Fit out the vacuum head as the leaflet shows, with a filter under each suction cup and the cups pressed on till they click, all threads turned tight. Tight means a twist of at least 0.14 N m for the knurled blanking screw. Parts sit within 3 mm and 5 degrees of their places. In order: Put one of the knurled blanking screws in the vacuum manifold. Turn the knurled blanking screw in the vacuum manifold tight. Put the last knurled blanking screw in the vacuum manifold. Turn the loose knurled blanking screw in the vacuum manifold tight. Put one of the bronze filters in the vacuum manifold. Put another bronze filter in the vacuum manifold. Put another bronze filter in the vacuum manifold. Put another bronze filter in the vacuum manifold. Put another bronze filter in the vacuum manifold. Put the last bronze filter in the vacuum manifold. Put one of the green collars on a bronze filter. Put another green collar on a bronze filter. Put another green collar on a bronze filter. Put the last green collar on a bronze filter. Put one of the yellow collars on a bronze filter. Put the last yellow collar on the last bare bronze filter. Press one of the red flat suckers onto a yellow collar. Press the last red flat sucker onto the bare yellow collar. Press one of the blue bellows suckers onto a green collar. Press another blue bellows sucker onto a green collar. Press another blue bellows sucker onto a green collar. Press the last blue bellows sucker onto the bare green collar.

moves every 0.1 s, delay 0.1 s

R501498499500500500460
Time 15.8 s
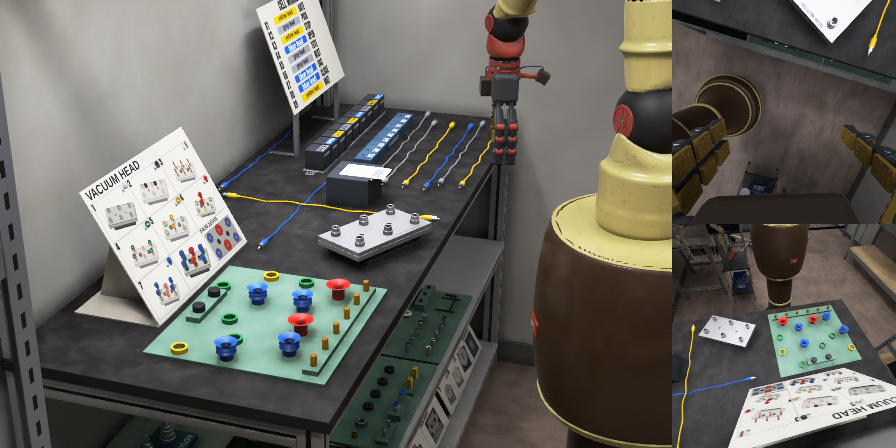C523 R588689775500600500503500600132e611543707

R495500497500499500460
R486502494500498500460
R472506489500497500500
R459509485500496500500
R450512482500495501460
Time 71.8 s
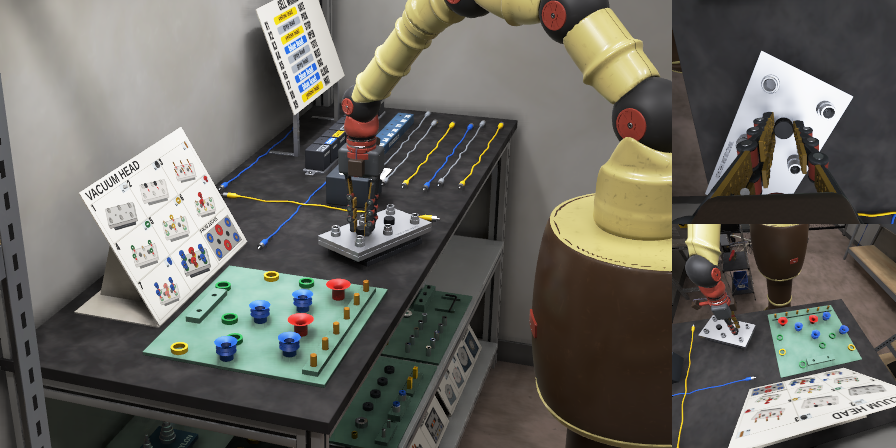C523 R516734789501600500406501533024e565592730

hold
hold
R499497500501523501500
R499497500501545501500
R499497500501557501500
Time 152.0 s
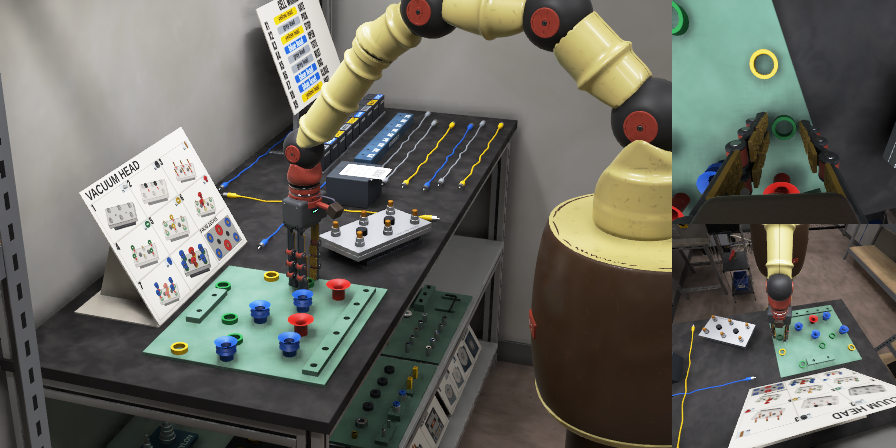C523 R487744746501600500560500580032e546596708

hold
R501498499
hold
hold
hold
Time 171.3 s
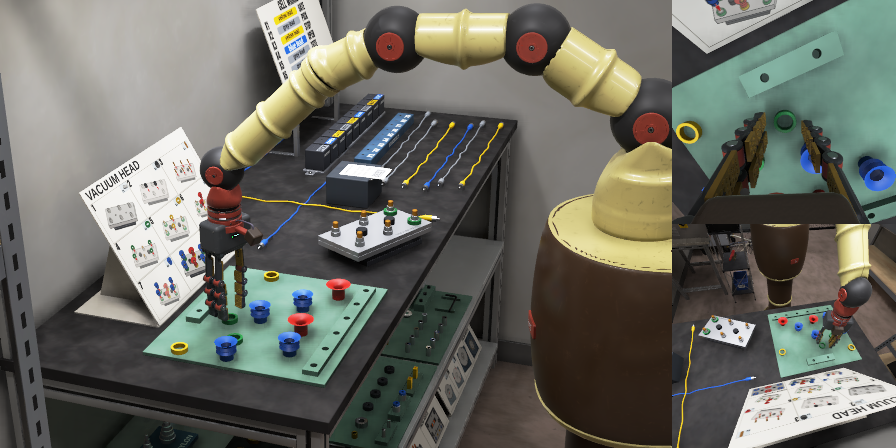C523 R450740707500600500566500575045e529604683

hold
hold
R501502500
R501506501
R501508501
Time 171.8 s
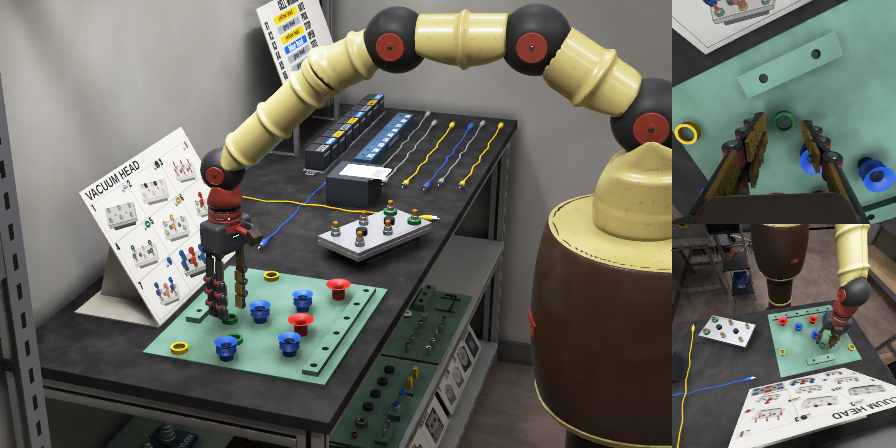C523 R450742707500600500566500575045e529606684

R501506500500500500460
R501504499500500500460
R502503499500500500460
R501501499
hold
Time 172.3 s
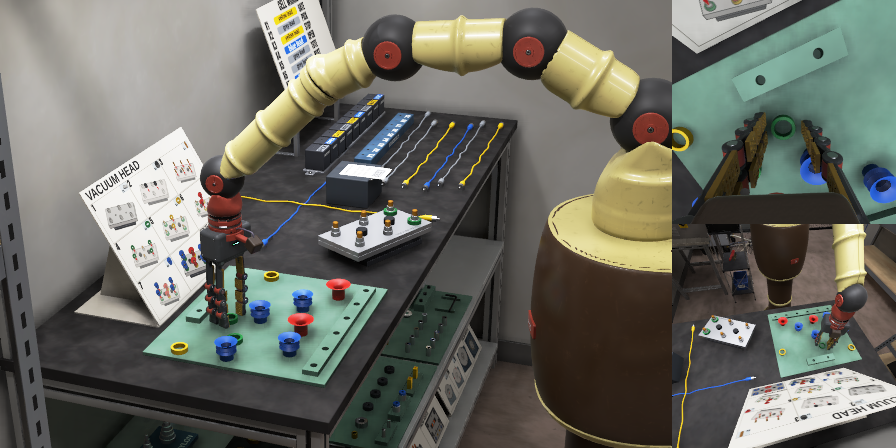C523 R450745708501600500566500575040e529608684

R501498499500500501460
hold
hold
hold
hold
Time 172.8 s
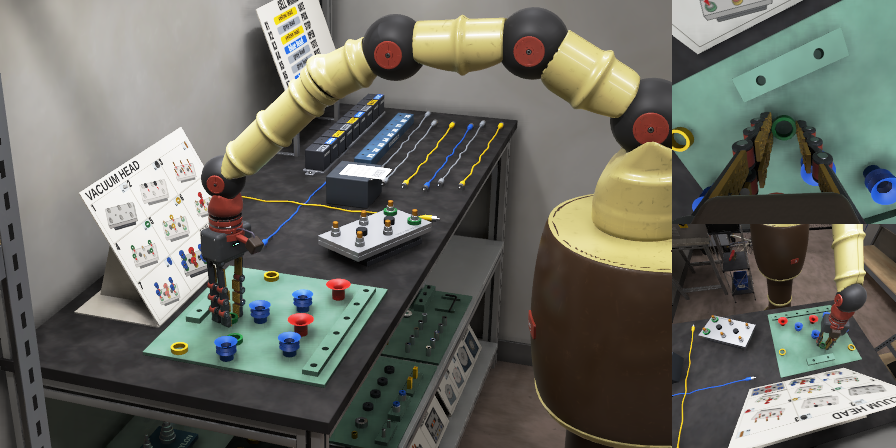C523 R450745708500600500566500575030e529608684

hold
R502488500
R503477502
R507464509
R514459517
R521462530
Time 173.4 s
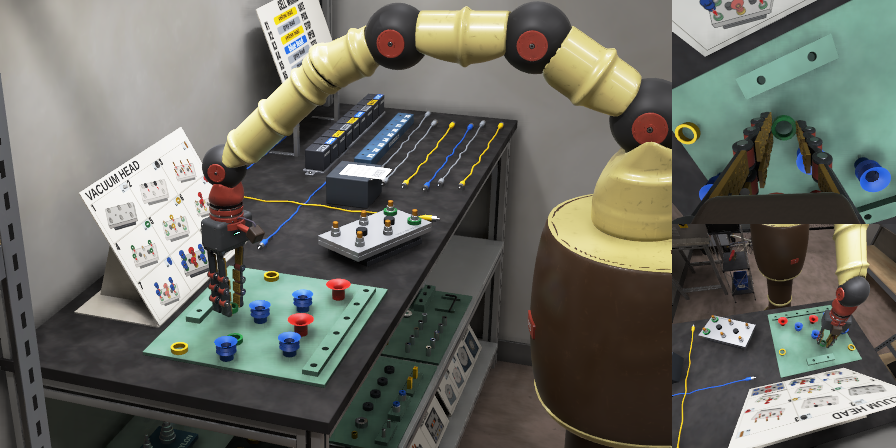C523 R451738709500600500566500575030e531602684

R526470539
R530482545
R530489547500499499500
R532493547
R532493547
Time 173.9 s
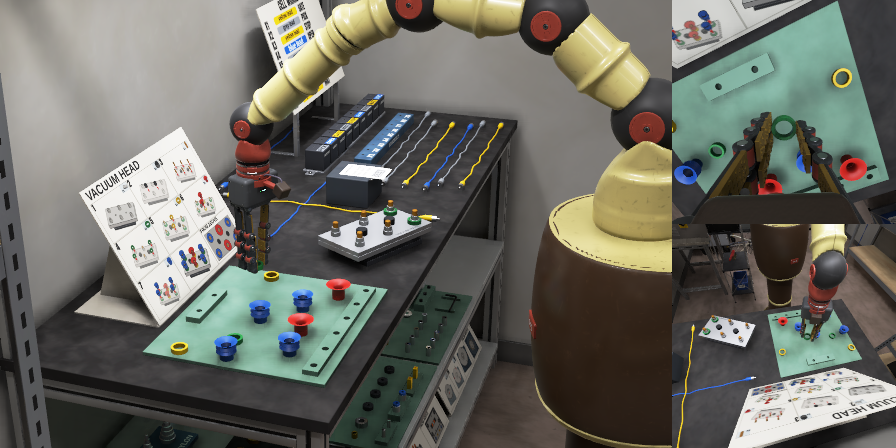C523 R465725731500600499565501576030e541589697

R532493546
R532493546
R532493547
R532493547
R532494547
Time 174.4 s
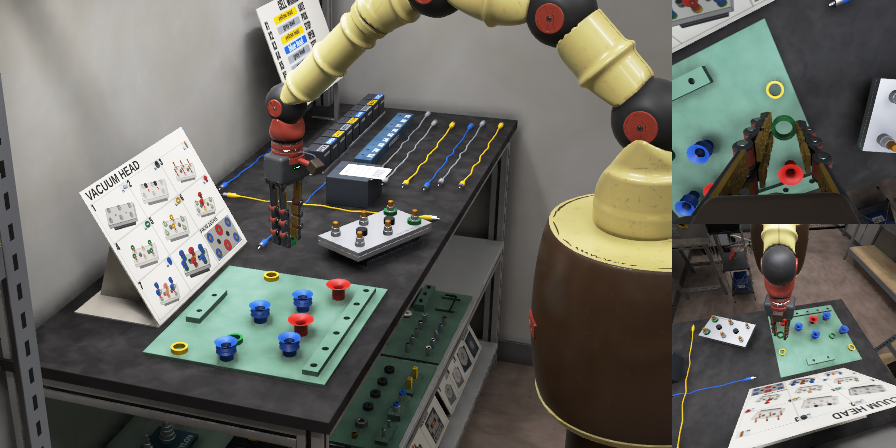C523 R481722755500600499565501576030e550587710

R532494547
R532494547
R531496545
R529499540
R524504534
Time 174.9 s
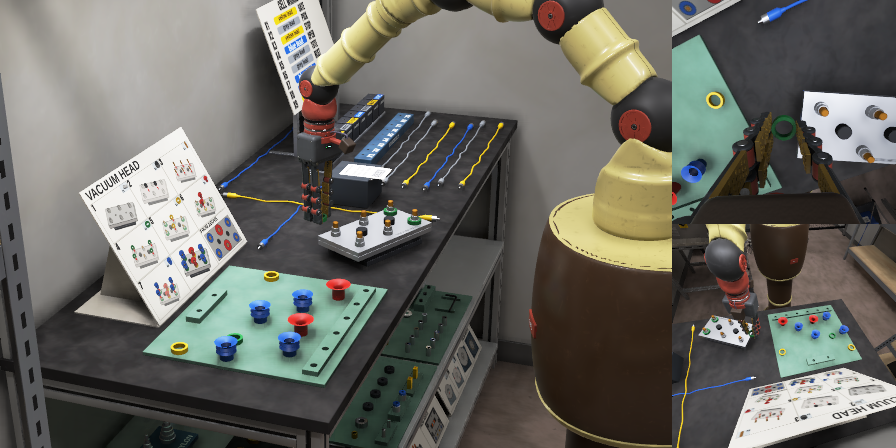C523 R495721778500600499565501576030e557587721

R515506522
R508509510
R504508502
R502505499
R501501499
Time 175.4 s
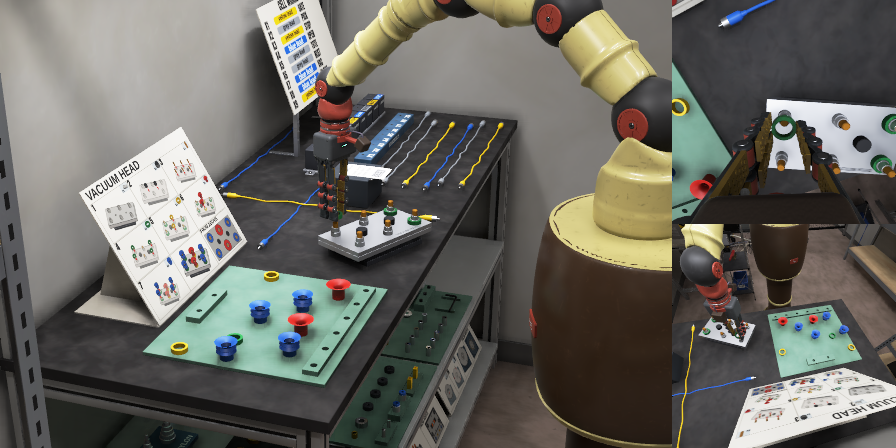C523 R502725788500600499565500576030e560592727

hold
R501498499
hold
hold
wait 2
R501497498
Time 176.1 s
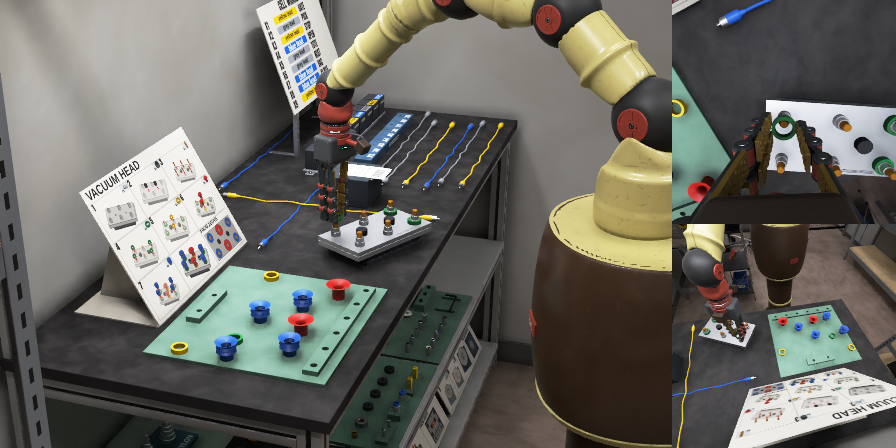C523 R502726788500600500565500576030e560592727

hold
hold
hold
R501502499
R502507500
R502511500
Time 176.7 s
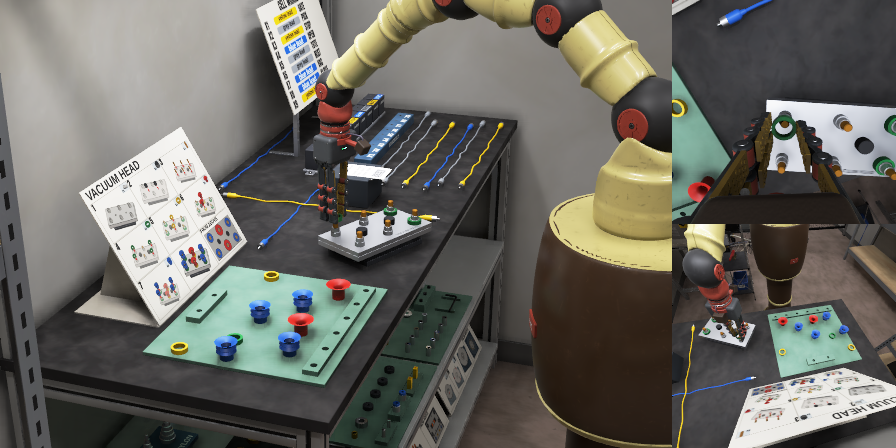C523 R502727788500600500565500576030e560593727

R502512499
R501510498
R501509498
R501507499
R501505499
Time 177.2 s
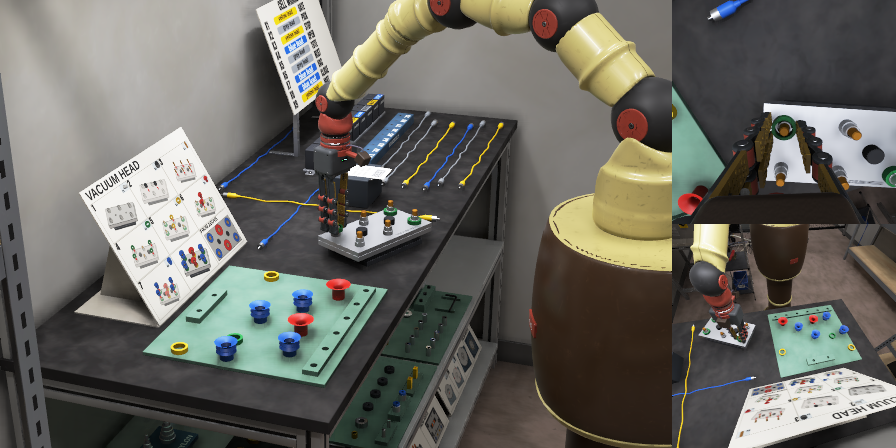C523 R502733788500600499565500576030e559597728

R501504499
hold
hold
hold
hold
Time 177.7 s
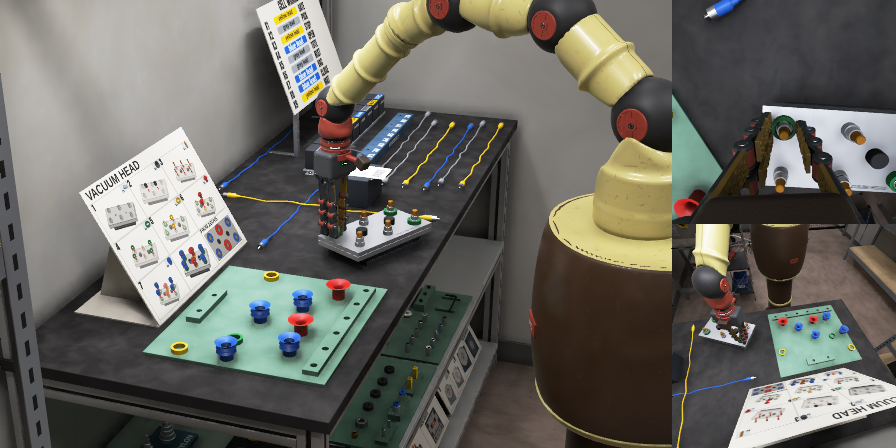C523 R502735788500600500565500576030e559598728

hold
R501499499500500500513
R501501499
hold
hold
hold
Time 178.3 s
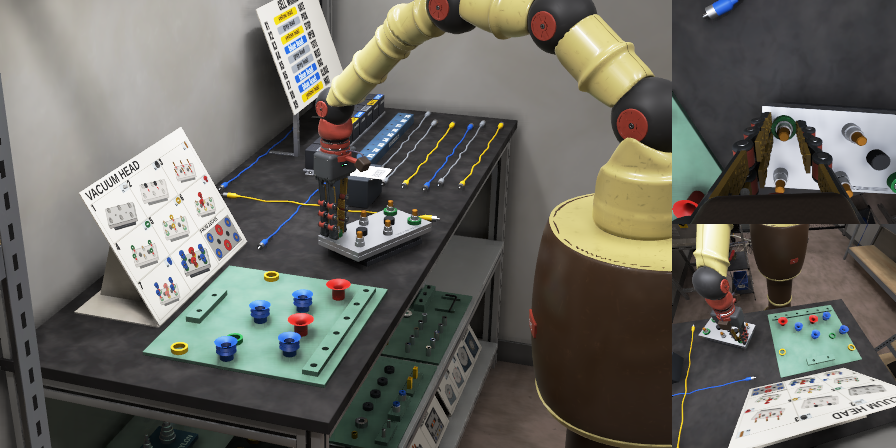C523 R502735788500600500565500576032e559599728

hold
hold
hold
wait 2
R501488498
R500478496500501500503
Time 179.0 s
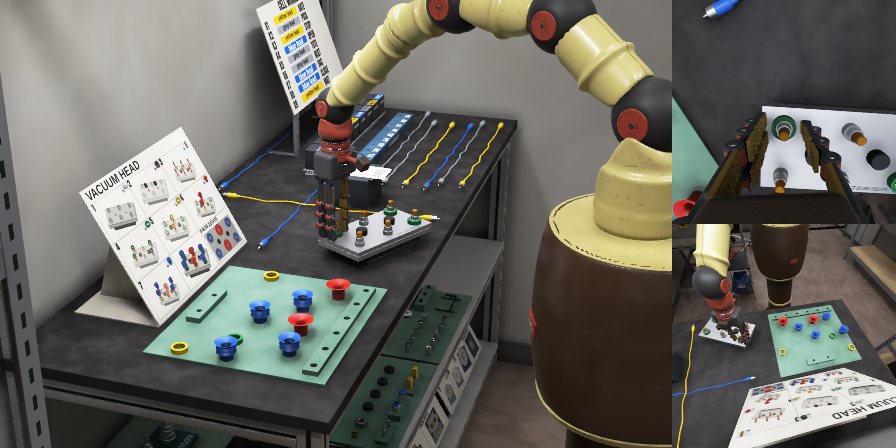C523 R502735788500600499565500576043e559598728

R494469486500503500500
R489469472500505500500
R482478458500506500500
R478489450500507500500
R476499446500507499500
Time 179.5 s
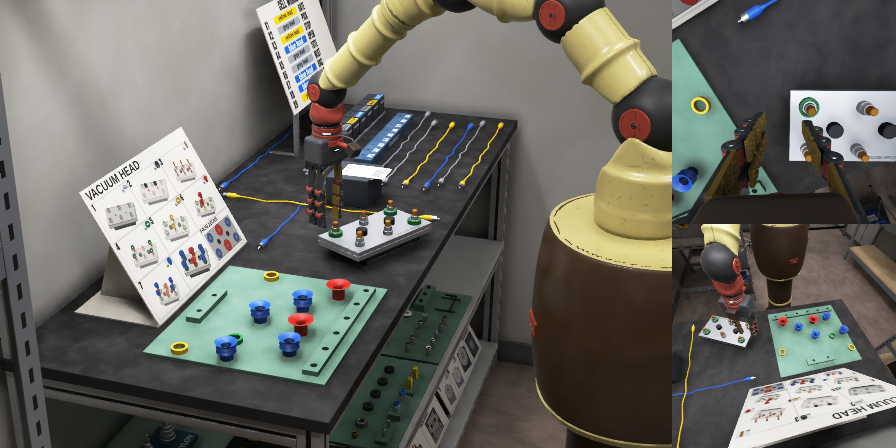C523 R495723773500600500572500570046e556587718

R475502447500507500500
R476504447499508500500
R478504447499508500500
R477503447499507500500
R476503447500507501500
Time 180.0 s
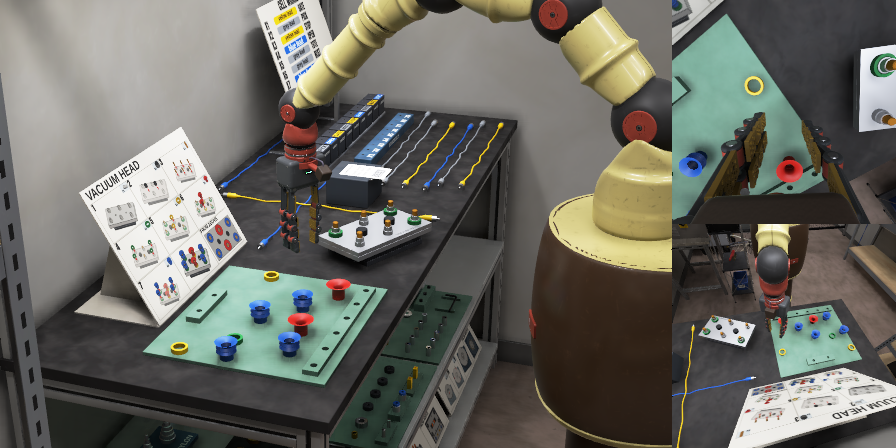C523 R482726746501600500580499560046e548585705

R475504446500508501500
R476505446499508500500
R477505446499507500500
R477505447499507501500
R476504447500507501500
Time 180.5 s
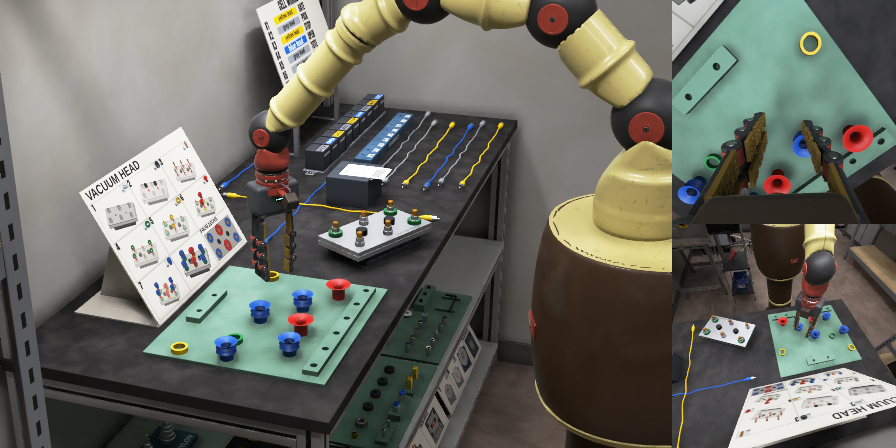C523 R469729719501600500587499548046e540587690

R476504447500507500500
R476505447500507500500
R477508448499508501500
R479511454499507501500
R483514462499506501500
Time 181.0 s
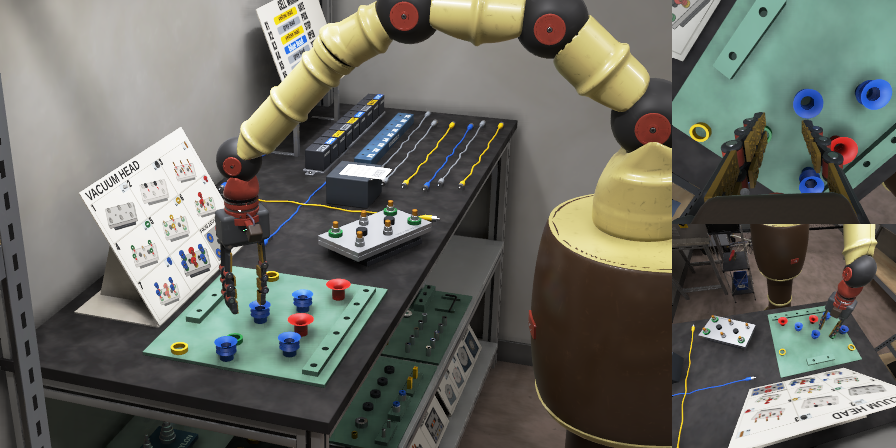C523 R457734694501600500593499537046e533593676

R490516476
R497515489
R500508498
hold
hold
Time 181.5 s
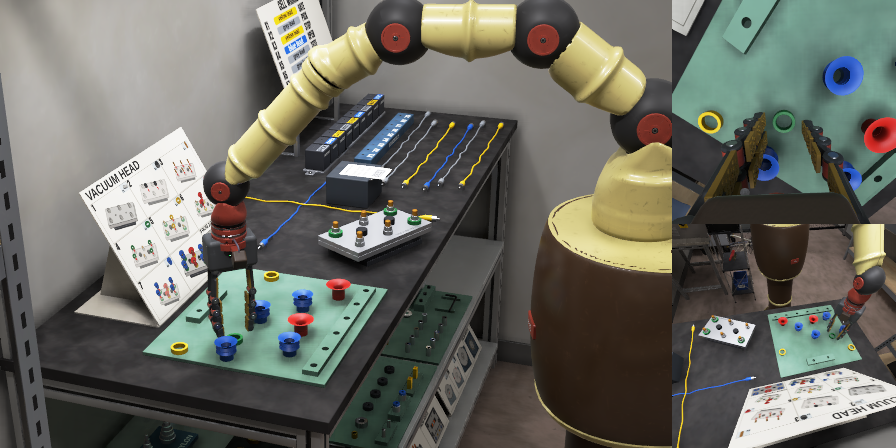C523 R454740687500600500594500534046e530598673

hold
hold
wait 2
R502499501
hold
hold
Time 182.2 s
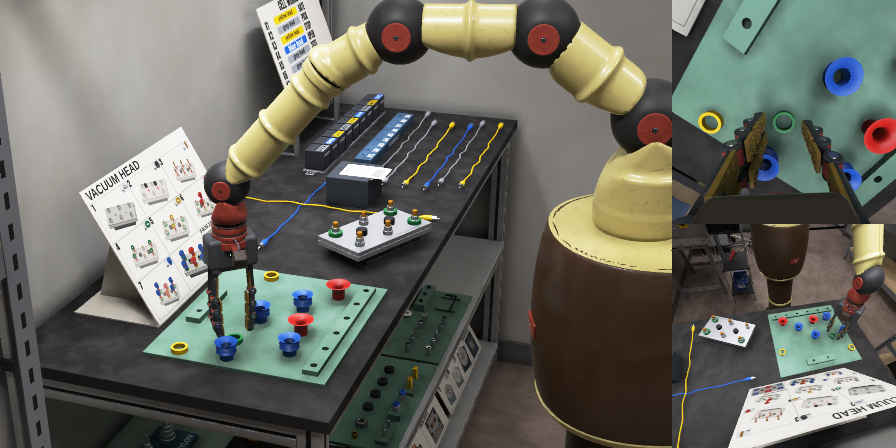C523 R454740687500600500594500534046e530598673

hold
R500502500
R500506500
R501509499
R501507499500500500460
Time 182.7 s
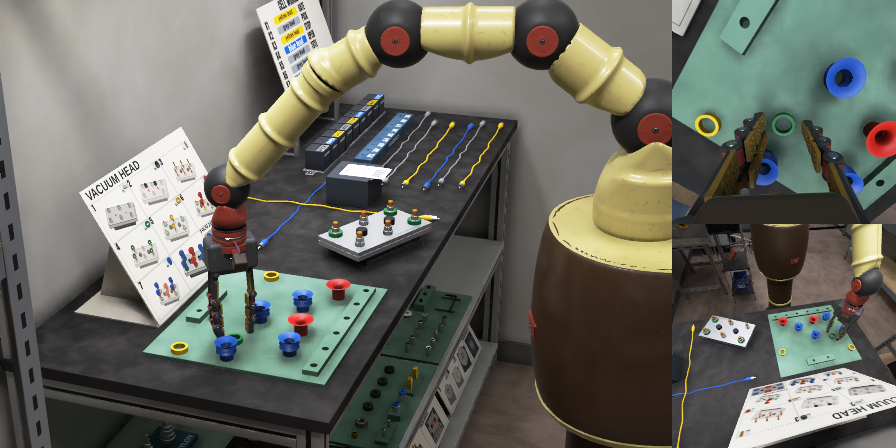C523 R454743687500600500594500534046e529600673

R501505500500500500460
R501503500500500500460
R501501500
hold
R501498500500500501460
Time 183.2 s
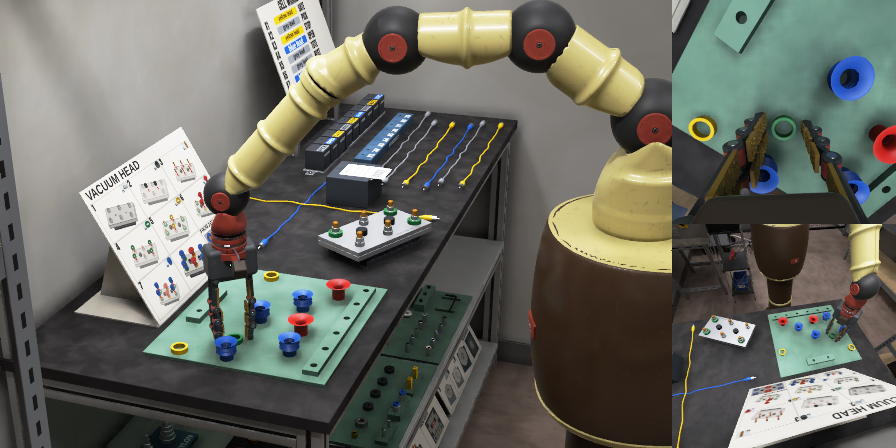C523 R453745687501600500594499534037e529602673

R502498500500500500463
hold
hold
hold
hold
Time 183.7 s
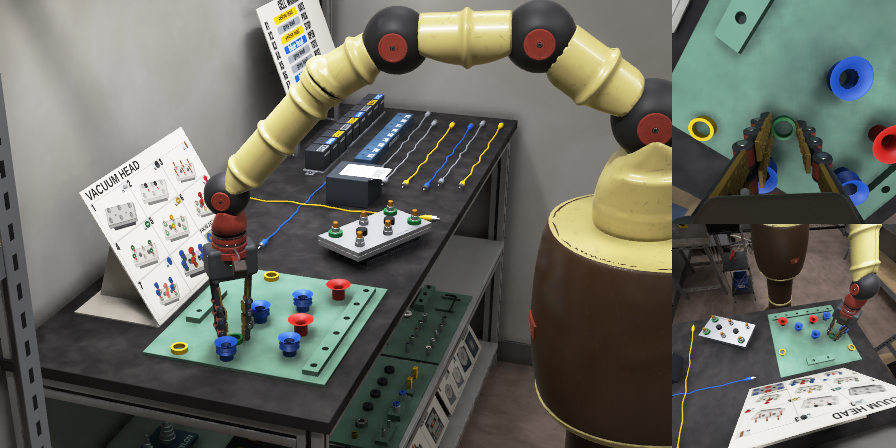C523 R454745687501600500594499534030e529602673

hold
R501489500
R502478502
R507464509
R514459517
R522462529500501500500
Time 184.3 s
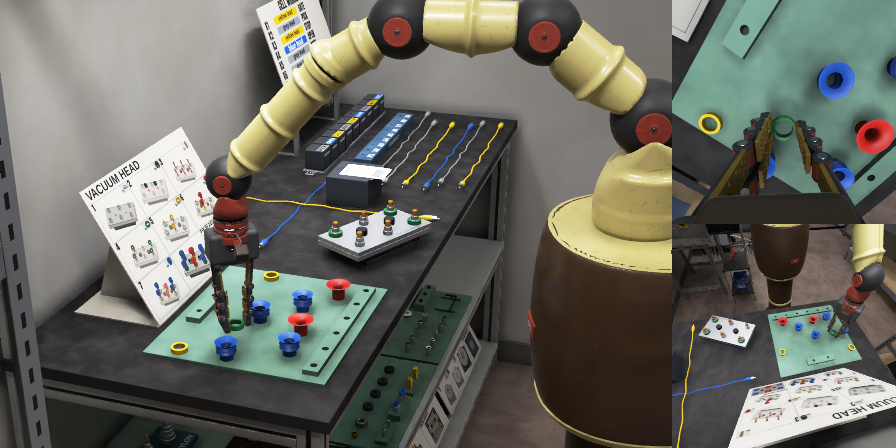C523 R456733691500600500594500534030e533592674

R528471538
R532482544
R532489546
R533494547
R533494546
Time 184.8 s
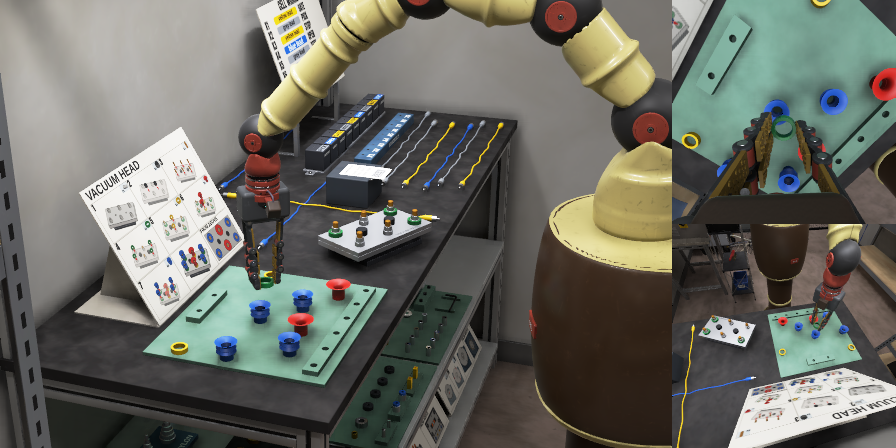C523 R471725712500600499594500533030e542581686

R534494546
R535494545
R534494545
R533494545
R533494546
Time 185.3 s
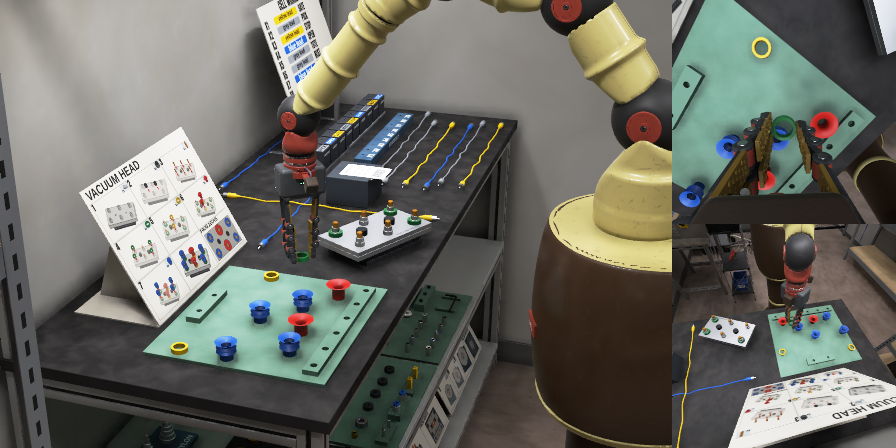C523 R488723736500600499594500533030e551577699

R533494546
R534494545
R534494545
R534495545
R533497544
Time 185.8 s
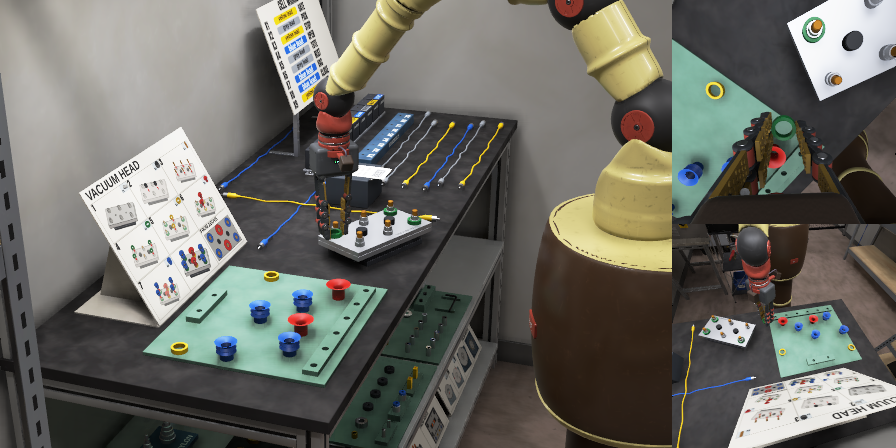C523 R505721760500600499594500533030e561576712

R530500539
R525503533
R516507521
R508510510
R503508502
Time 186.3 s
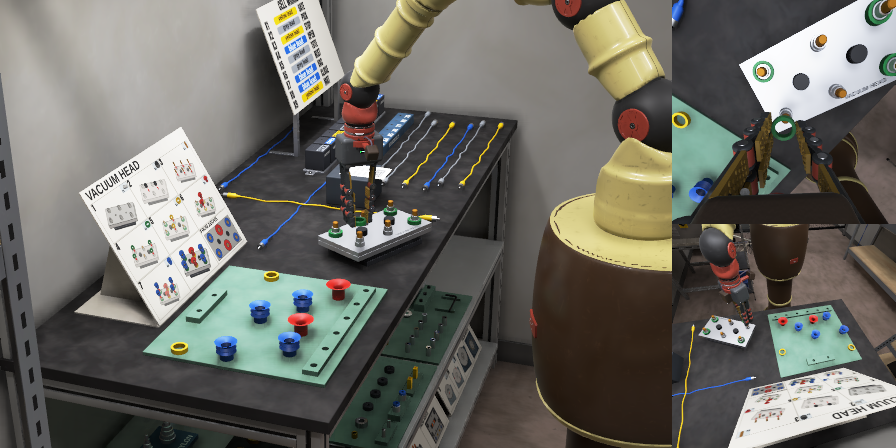C523 R515724775500600499594500533030e566580721

R501504499
R501501498
hold
hold
hold
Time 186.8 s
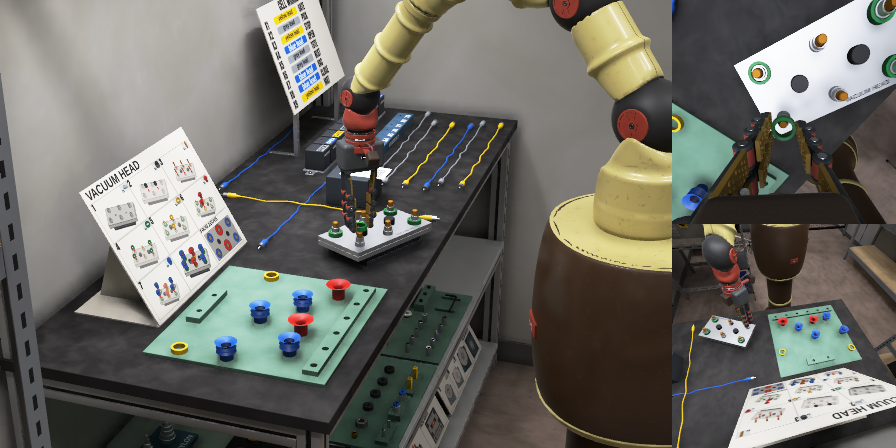C523 R515726775501600500594500533030e566581721

hold
hold
hold
R501498498
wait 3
R501502499
R501506499
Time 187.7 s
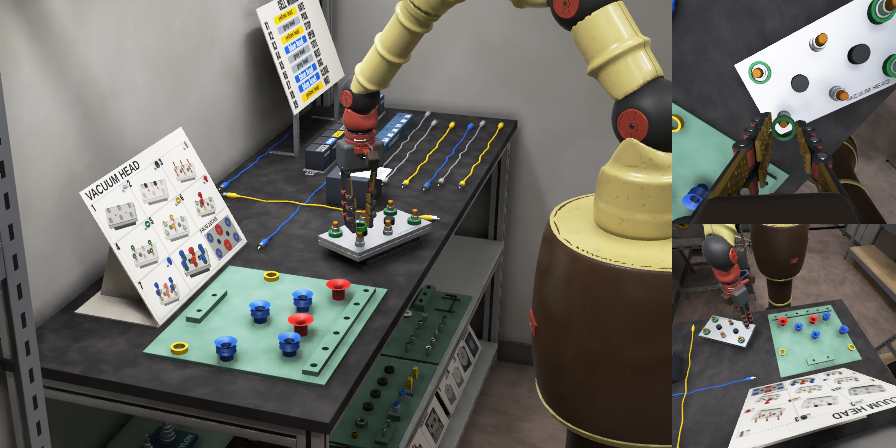C523 R515726774501600500594500533030e565581721

R501511498
R500512499
R501511498
R501509499
R502507498
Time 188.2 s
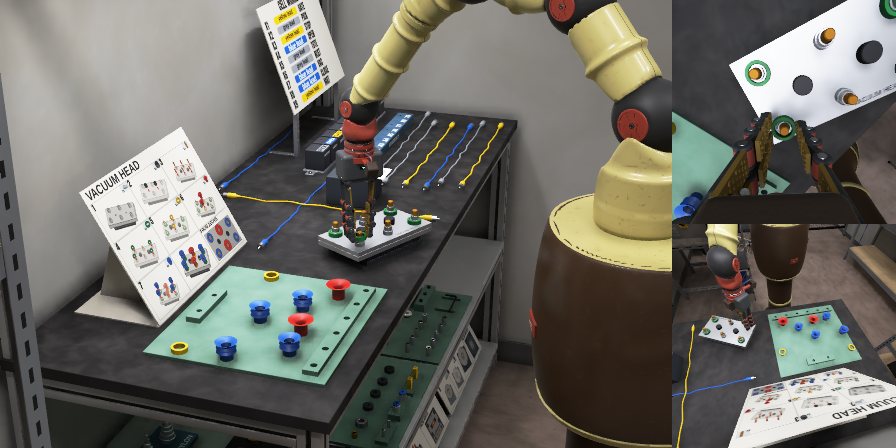C523 R515733774501600499594500533030e564585723

R501505499
hold
R501500499
hold
hold
R501499499500500500513
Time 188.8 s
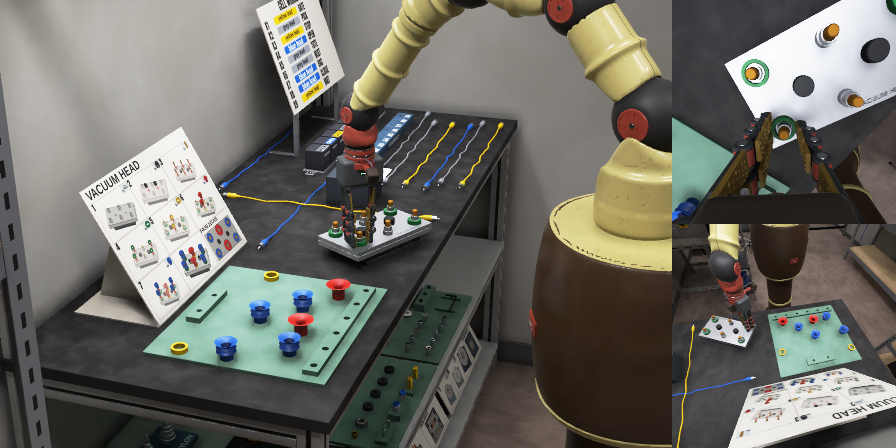C523 R515735774501600500594500533030e564587723

R501501499
hold
hold
hold
hold
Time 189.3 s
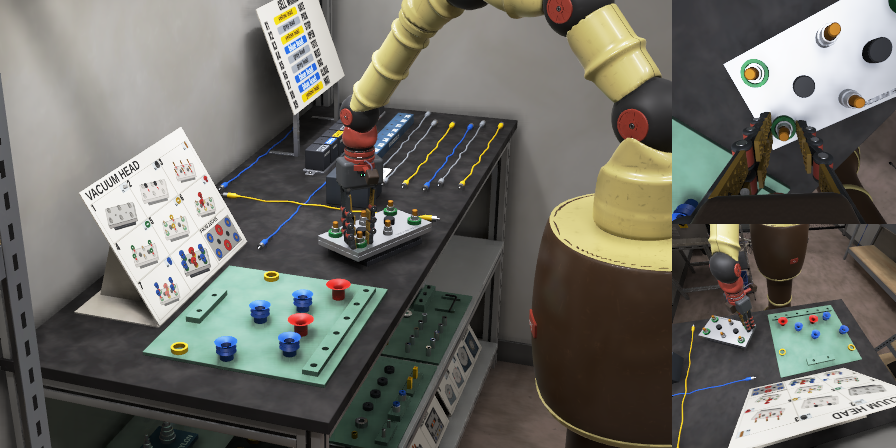C523 R515735774501600499594500533037e563587723

hold
hold
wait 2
R500488499
R498477498501500500503
R489469494501499501500
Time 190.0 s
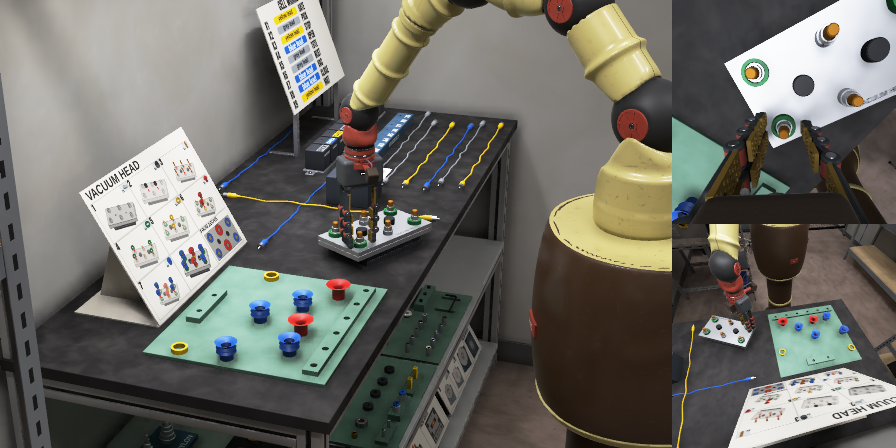C523 R514731774501600500594499533043e564584722

R478470488
R463482482500498500500
R452496478
R448510475499498499500
R447514477499498500500
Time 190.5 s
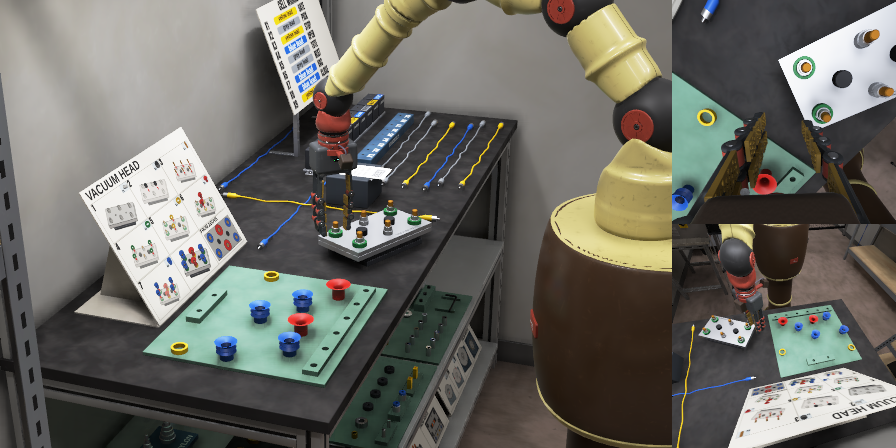C523 R498725767501600500594499535046e558583716

R450517477500497501500
R452517477
R456517479500498501500
R463518482500498501500
R476517488
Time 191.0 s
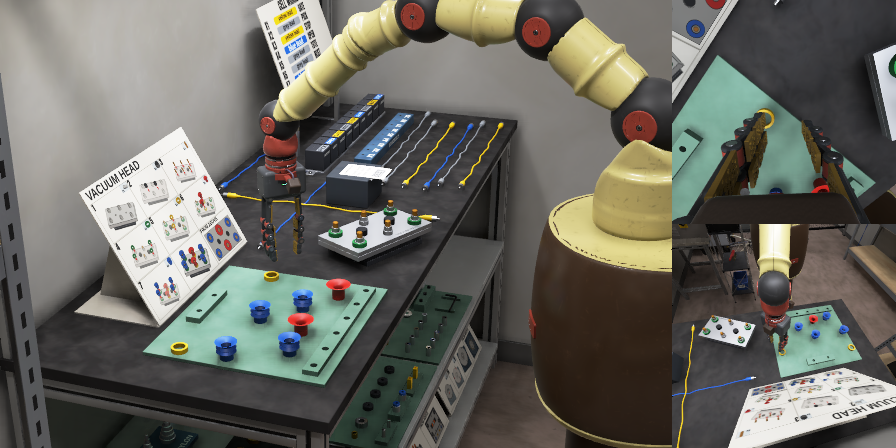C523 R471735755502600500592499539046e542602710

R489515494
R498507498
hold
hold
hold
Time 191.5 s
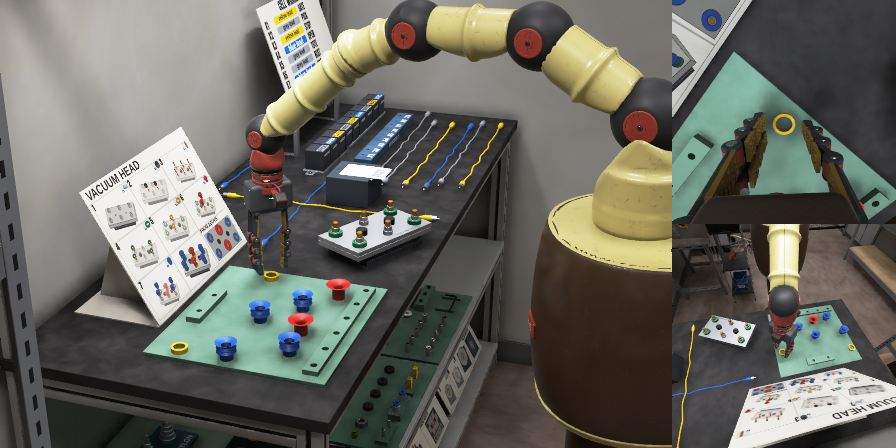C523 R468740754501600500592500540046e540607709

R501499499
hold
hold
R502499500
hold
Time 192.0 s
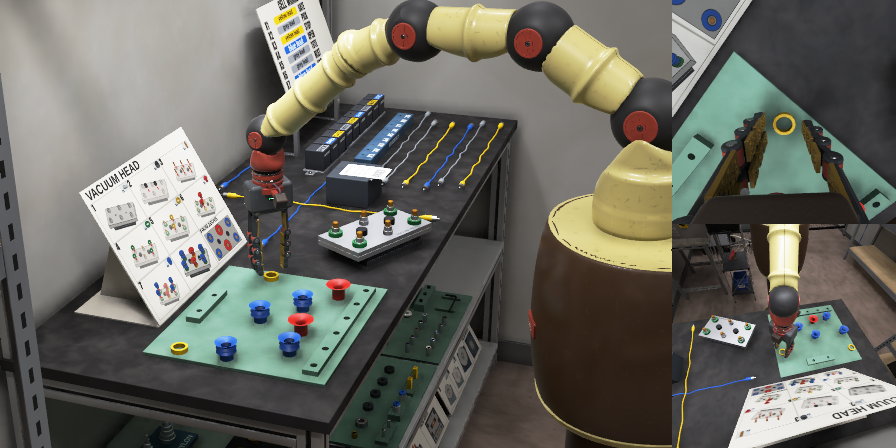C523 R468740754500600500592500540046e540607709

hold
hold
R501501498
R501505497
R501507497
R501506498500500500460
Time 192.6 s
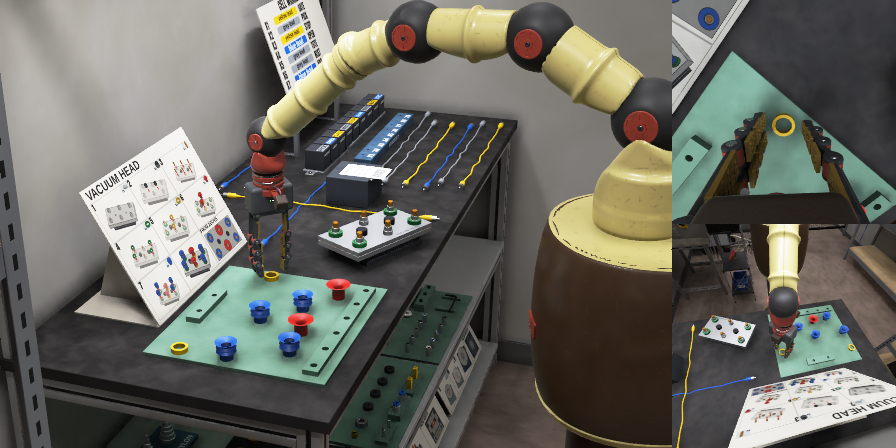C523 R468742754500600500592500540046e539609709

R501505499500500500460
R502504499500500500460
hold
R501498499
R501497499500500500460
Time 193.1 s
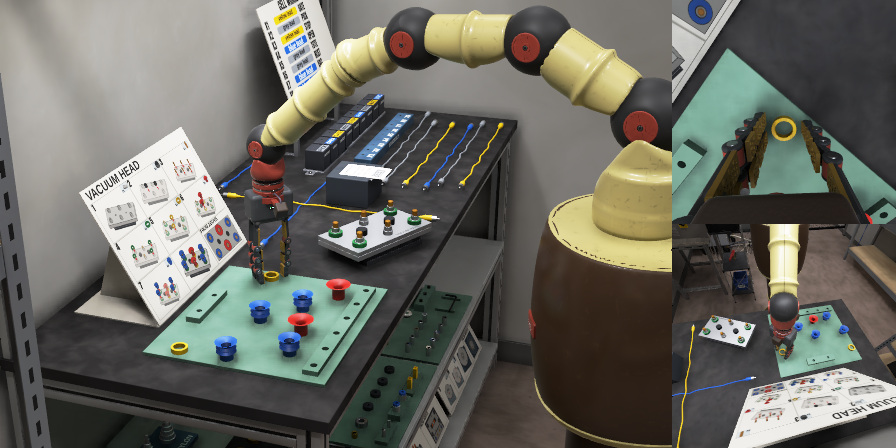C523 R468745754501600500592499540039e539611710

R501498498500500500464
R501498499
hold
hold
hold
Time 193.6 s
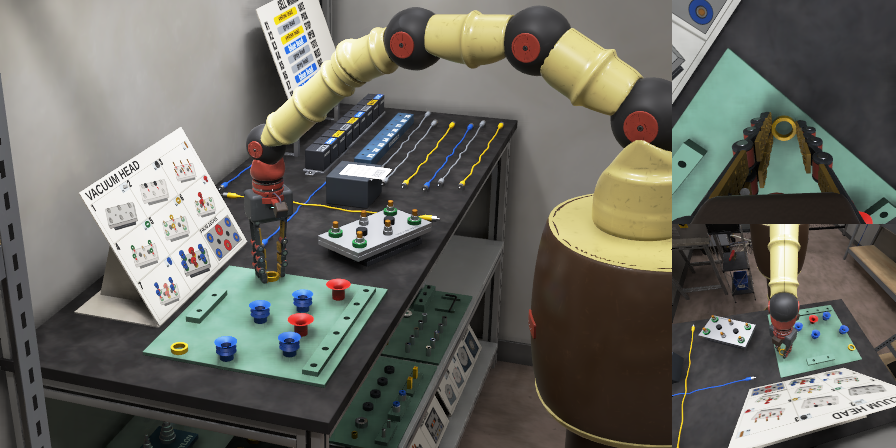C523 R468745754501600500592499540030e539611710

hold
hold
R502497498
hold
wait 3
R501488499
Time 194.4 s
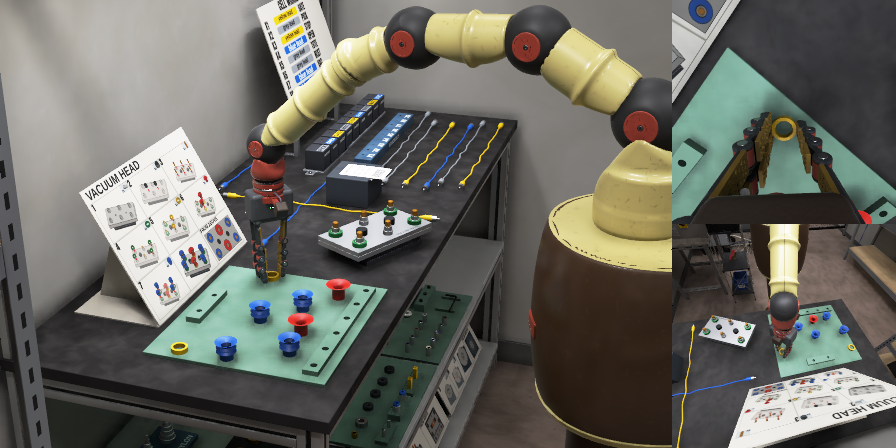C523 R468745754501600500592499540030e539610710

R503477501
R508464507
R517459513500500500500
R525460523
R533468530
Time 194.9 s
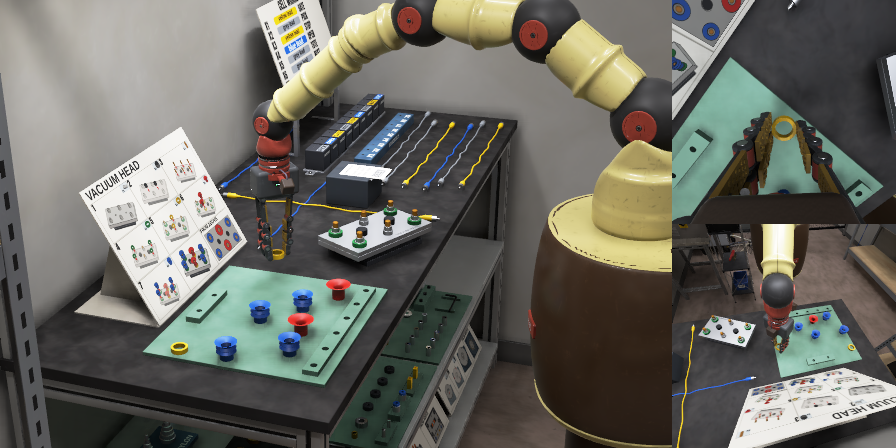C523 R473729759500600500592500540030e545597711

R538480536
R540487538
R540491538
R541492537
R541491537
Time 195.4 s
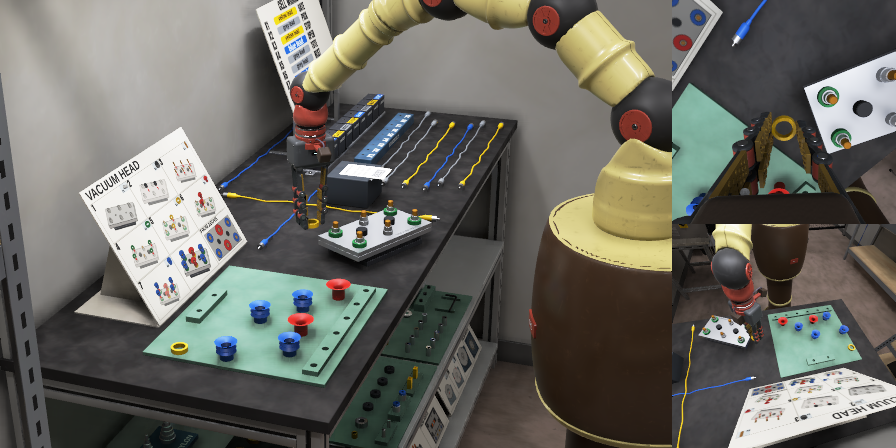C523 R491723776500600499592500540030e554591719

R541491538
R541493538
R540495537
R536498533
R530502527
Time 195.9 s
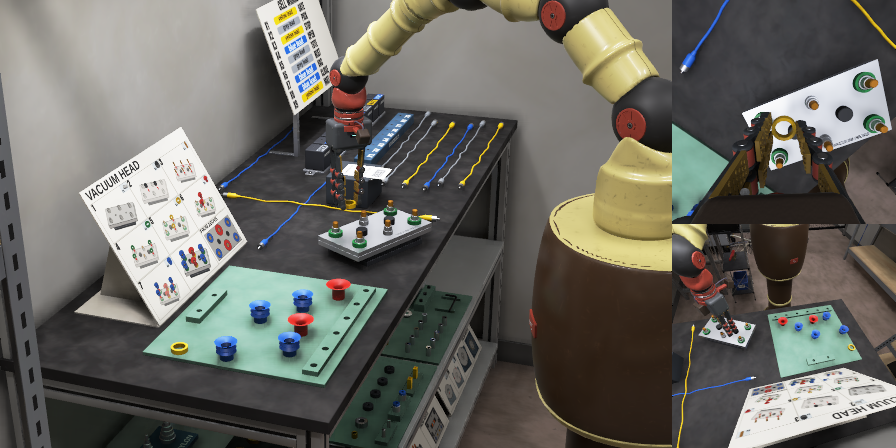C523 R513721798500600499592500540030e567589731

R519507516
R510509508
R503507501
R502504499
R501501498
